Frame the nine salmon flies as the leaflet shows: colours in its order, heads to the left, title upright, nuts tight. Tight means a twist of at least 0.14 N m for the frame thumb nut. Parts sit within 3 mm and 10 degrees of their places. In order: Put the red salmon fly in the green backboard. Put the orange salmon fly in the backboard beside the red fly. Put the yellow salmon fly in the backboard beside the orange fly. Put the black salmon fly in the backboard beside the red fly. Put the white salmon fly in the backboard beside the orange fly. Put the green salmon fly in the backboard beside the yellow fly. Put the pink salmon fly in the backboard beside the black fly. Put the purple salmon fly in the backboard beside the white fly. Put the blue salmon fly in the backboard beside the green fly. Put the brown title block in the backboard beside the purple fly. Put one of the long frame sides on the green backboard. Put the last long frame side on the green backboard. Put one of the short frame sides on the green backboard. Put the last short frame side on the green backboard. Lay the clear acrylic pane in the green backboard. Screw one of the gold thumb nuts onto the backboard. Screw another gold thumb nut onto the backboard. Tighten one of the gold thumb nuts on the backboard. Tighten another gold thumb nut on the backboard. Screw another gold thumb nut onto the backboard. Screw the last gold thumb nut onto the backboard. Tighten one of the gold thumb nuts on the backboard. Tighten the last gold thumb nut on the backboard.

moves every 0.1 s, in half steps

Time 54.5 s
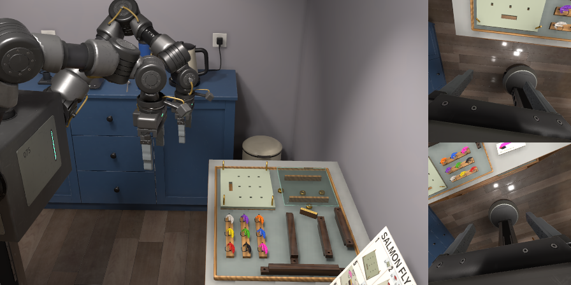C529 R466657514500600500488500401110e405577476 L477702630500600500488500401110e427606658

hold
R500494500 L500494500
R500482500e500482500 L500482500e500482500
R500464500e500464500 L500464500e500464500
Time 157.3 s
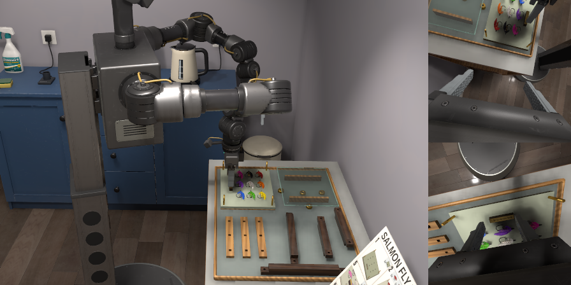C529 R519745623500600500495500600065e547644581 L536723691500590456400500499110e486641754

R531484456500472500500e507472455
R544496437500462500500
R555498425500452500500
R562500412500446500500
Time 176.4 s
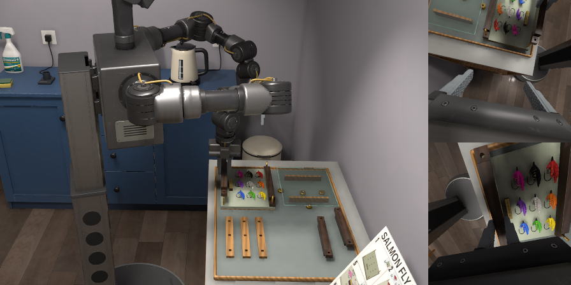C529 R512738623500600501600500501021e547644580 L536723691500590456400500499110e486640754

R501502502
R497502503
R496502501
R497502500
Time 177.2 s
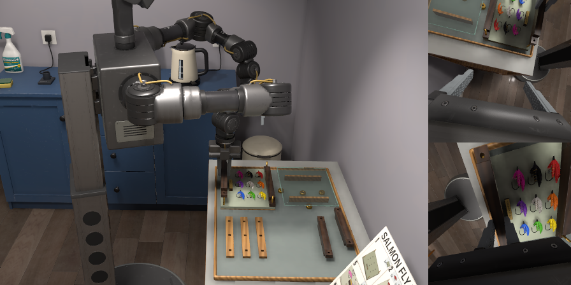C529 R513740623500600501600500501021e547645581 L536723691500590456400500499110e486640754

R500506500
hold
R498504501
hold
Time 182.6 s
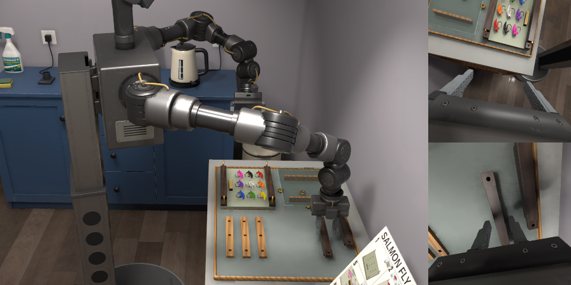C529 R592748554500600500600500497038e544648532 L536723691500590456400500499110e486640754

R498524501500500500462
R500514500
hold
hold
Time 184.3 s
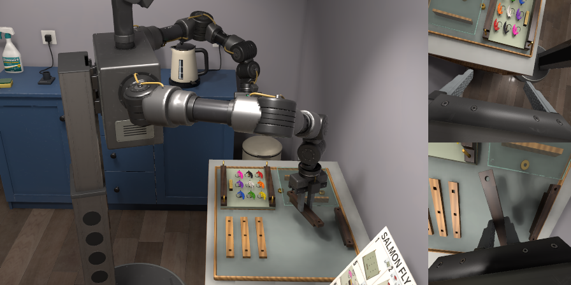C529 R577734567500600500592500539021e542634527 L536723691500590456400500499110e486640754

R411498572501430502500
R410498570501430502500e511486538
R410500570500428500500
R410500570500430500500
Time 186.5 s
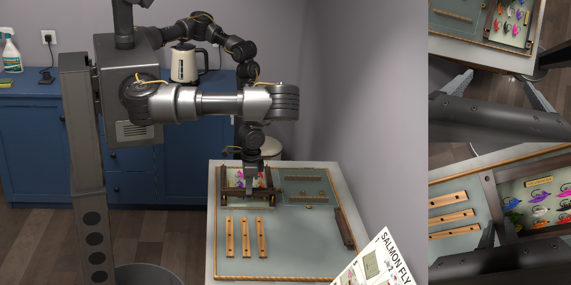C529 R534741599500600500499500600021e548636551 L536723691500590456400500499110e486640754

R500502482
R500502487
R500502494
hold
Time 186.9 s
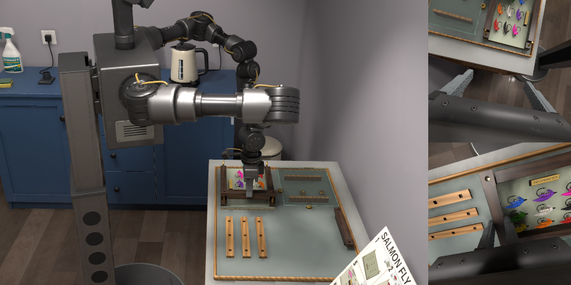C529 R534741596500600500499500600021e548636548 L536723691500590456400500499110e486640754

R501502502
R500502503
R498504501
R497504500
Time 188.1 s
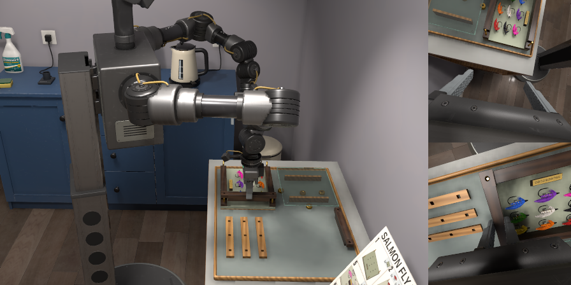C529 R534744596500600500499500600021e548638549 L536723691500590456400500499110e486640754

hold
R500500500
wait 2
R499508498
R500516497
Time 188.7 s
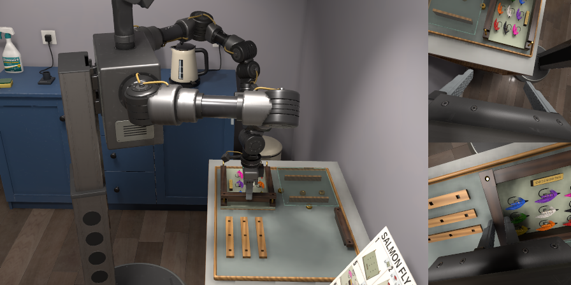C529 R534745596500600500499500600021e548639549 L536723691500590456400500499110e486640754

R500522497
R500522500
R499516498
Re502512496
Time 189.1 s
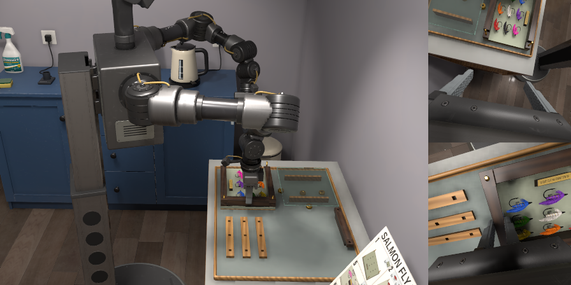C529 R534748596500600500499500600021e548642549 L536723691500590456400500499110e486640754

hold
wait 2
R500500500
R500502500498500501510
R500502500498500501506
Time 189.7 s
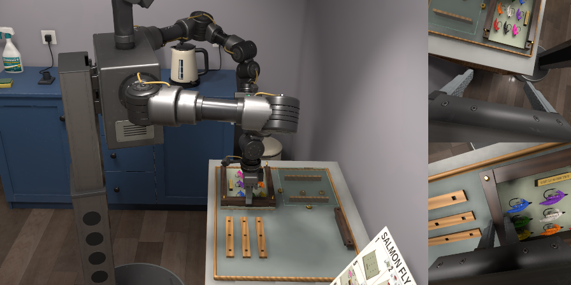C529 R534749596500600500499500600021e548643549 L536723691500590456400500499110e486640754

hold
hold
R500498500
R500486500
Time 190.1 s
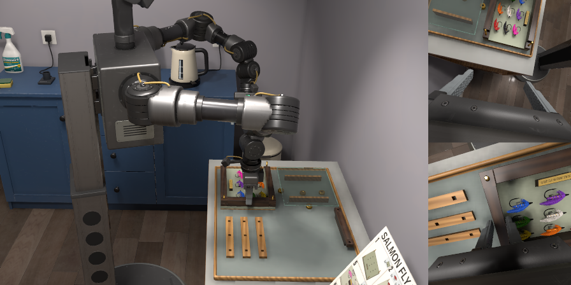C529 R534749596500600500499500600027e548643549 L536723691500590456400500499110e486640754

R500474500
R506460498502504499500
R513456494500508500511
R531464487500518500500
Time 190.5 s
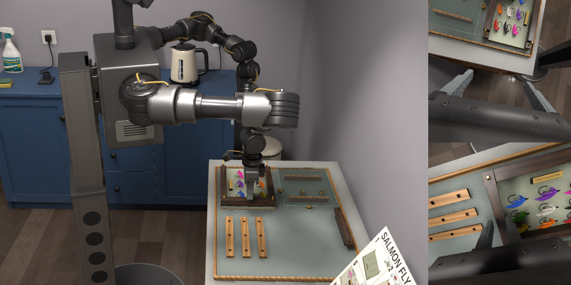C529 R535742596500600500501500600029e548638547 L536723691500590456400500499110e486640754

R547482481501528502500
R568496475500540500500
R584500469500550500500
R596500462500558500500
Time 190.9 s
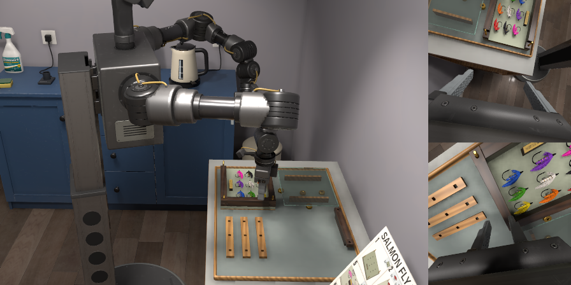C529 R547740591500600500525500597038e546637540 L536723691500590456400500499110e486640754

R606500458500564500500e493500470
R610500457500566500500e497502490
R613500457500568500500
R615500456499568498500
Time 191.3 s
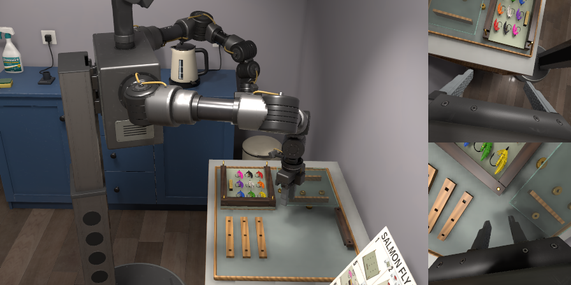C529 R568740583499600500565500576038e545637537 L536722691500590456400500499110e486640754

R610500457499566498500
R613500457499566498500
R609500458500566500500
R603500461499562498500
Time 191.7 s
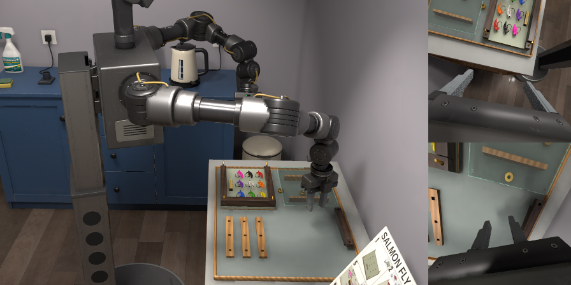C529 R590740575499600500592501540038e547642542 L536723691500590456400500499110e486640754

R594502466499556498500
R579512470499546498500
R563518476499536498500
R541522484499524498500e502552577
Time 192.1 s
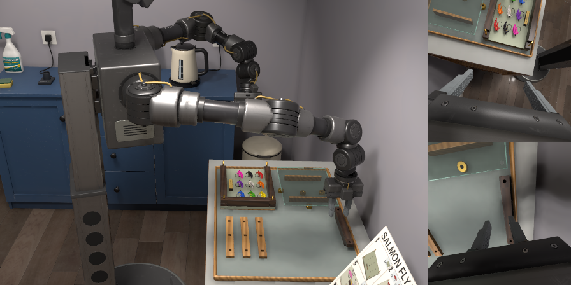C529 R606742568499600501600501507038e549650557 L536723691500590456400500499110e486640754

R528516492499514498500e495542559
R513510497499506498500
hold
hold
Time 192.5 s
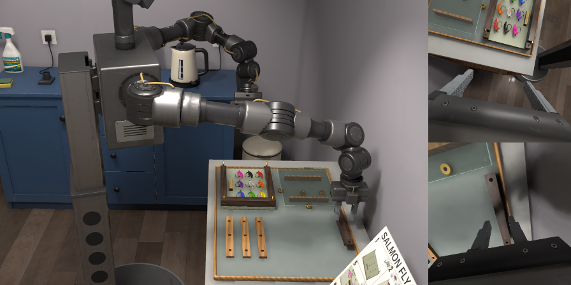C529 R609744567500600500600500501038e548656565 L536723691500590456400500499110e486640754

hold
hold
R501514502
R504528502
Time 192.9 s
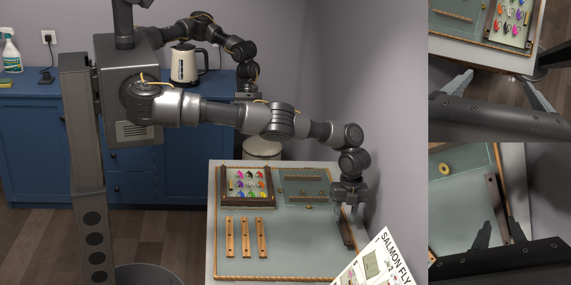C529 R610745567500600500600500501038e548656565 L536723691500590456400500499110e486640754

R504536502
R503530500
R500526500
R500522500502500499462
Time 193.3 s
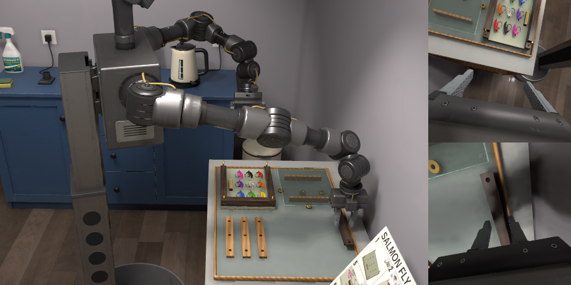C529 R610751567500600500600500501038e547663569 L536723691500590456400500499110e486640754

R500514500
R500506500500500500500
hold
hold
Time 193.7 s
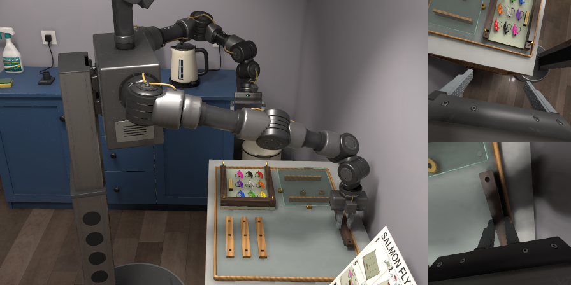C529 R610753567500600500600500501021e546665569 L536723691500590456400500499110e486640754

hold
R500498500
R500488500
R497474503
R489448512500494500500
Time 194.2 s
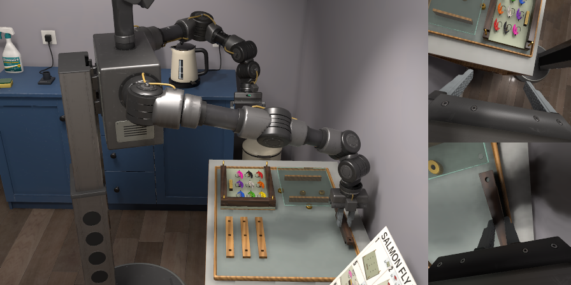C529 R610750568500600500600500501021e547663568 L536723691500590456400500499110e486640754

R477428522500488500500
R467420538500480500500
R454430551500474500500
R442454567501466502500
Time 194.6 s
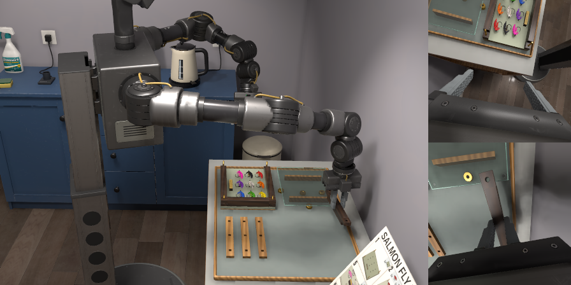C529 R603736576501600500599499515021e549648556 L536723691500590456400500499110e486640754

R432478578501462502500
R424494587501456502500
R424498590500456500500
R422500591500456500500
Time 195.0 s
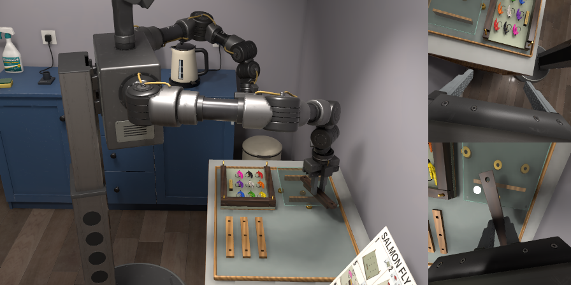C529 R589734592501600500590499543021e549643551 L536723691500590456400500499110e486640754

R421500590500456503500
R421500590500454503500
R424500590501456502500
R424500590500456500500e502492553
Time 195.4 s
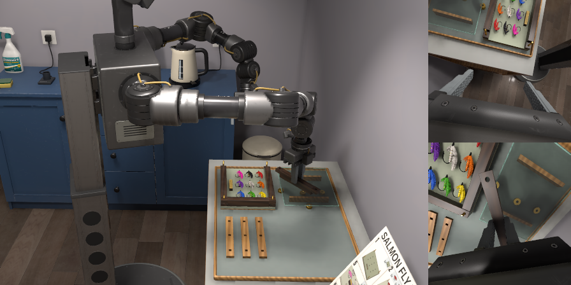C529 R574734610500600500573500568021e549643558 L536723691500590456400500499110e486640754

R421500590500456500500e502492558
R423498588500456500500e498490567
R424500590500456500500
R424498590500454500500
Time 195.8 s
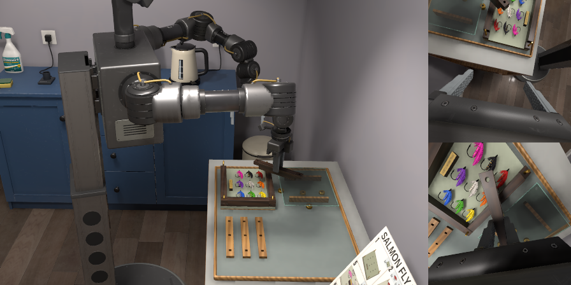C529 R559734627501600500550500587021e549641571 L536723691500590456400500499110e486639754

R423500588501454502500
R424498590501456502500
R426500589500458500500
R430500582500460500500
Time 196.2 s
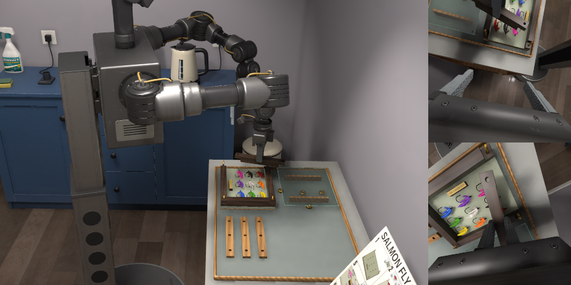C529 R546734643500600500525500597021e546641587 L536723691500590456400500499110e486640754

R437500574500462500500
R448500559500470500500
R458504546500476500500
R473514530501484502500
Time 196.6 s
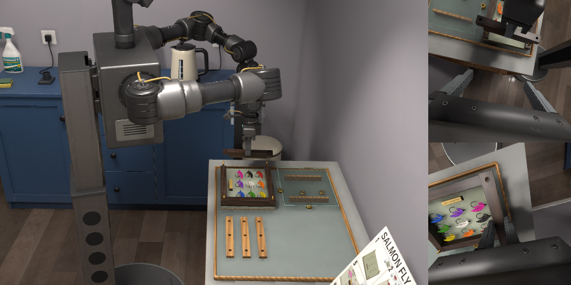C529 R535735655500600500503500600021e541642600 L536723691500590456400500499110e486640754

R484526518501490502500
R494530508
R497524503e498510510
R500514500
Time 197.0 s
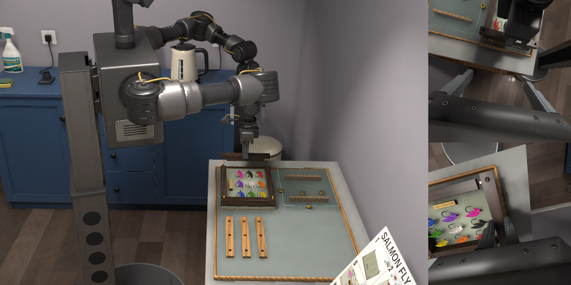C529 R533740658499600500499500600021e540645603 L536723691500590456400500499110e486640754

hold
hold
hold
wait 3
R499500490
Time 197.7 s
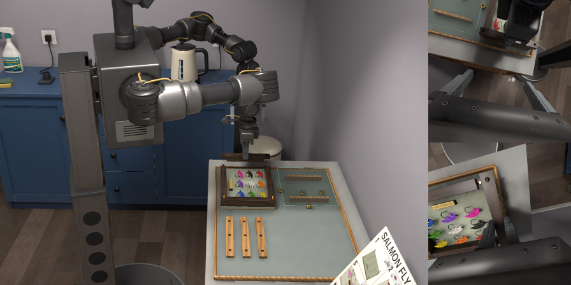C529 R533741658500600500499500600021e540645603 L536723691500590456400500499110e486640754

R500502482499500498500
R501504476
R500504479
R500502484
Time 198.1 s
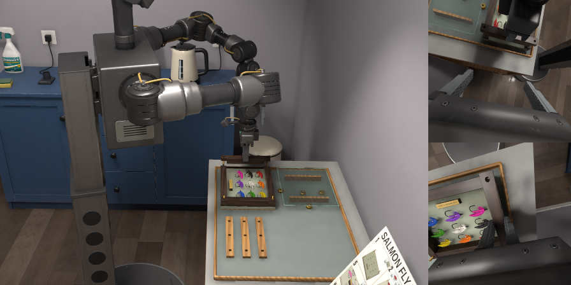C529 R533741654500600500499500600021e541645600 L536723691500590456400500499110e486640754

R499502493
R502502499
R501504502
R500502503
